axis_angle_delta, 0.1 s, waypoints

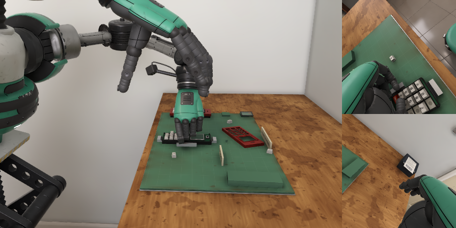R 496 -249 255, 0 0 -100, 100 0 0, 96, tips 15 -12 123, 21 106 124, 4 106 125, -13 107 122, -28 104 102. L 514 122 19, 0 22 -98, 0 98 22, 7, tips 18 -31 107, 18 -62 108, 7 -44 70, -10 -41 62, -22 -40 55. Base. Camera 540 -726 365, -6 95 -31, 100 7 0

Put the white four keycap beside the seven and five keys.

right position: 0.0 0.0 0.0
left position: -0.1 -0.1 0.3; gripper: 0.7; thumb: 0.0 0.0 0.0; index: 0.0 0.1 0.0; middle: 0.0 -0.1 0.3; ring: 0.0 0.1 0.3; little: 0.0 0.0 0.2
base: 0.0 0.1 0.0
